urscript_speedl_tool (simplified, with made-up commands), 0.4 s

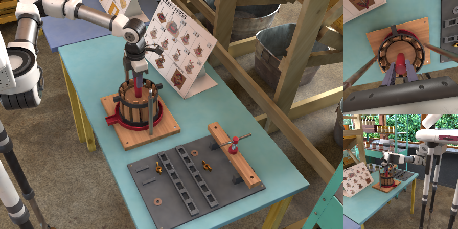R -100 954 1066, 1 100 1, 43 0 -90, 26. Base. Camera 1135, 2 73 69, 100 -3 0

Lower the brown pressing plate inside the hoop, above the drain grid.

speedl(in_tool([-0.002, 0.002, 0.111, 0.00, 0.00, 0.00]), a=5)
rq_move(255)
set_base([0.000, 0.000, 0.000])
